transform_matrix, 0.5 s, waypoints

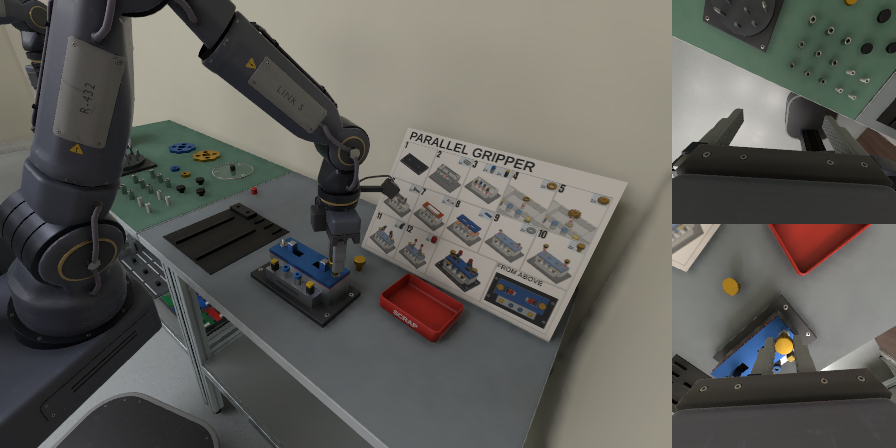R 302 -503 100, 0 0 -100, -82 -57 0, 25. L 434 296 230, 0 0 -100, 0 -100 0, 110. Base. Camera -172 -666 494, 80 28 -53, 35 -94 4
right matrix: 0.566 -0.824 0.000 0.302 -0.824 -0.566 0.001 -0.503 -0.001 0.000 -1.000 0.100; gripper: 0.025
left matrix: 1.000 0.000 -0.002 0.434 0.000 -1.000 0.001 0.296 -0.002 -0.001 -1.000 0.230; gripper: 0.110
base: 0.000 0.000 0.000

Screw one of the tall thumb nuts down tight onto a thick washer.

right matrix: -0.506 -0.862 -0.008 0.301 -0.862 0.506 0.006 -0.502 -0.001 0.010 -1.000 0.100; gripper: 0.000
left matrix: 1.000 0.000 -0.002 0.434 0.000 -1.000 0.000 0.296 -0.002 0.000 -1.000 0.230
base: 0.001 0.000 0.000
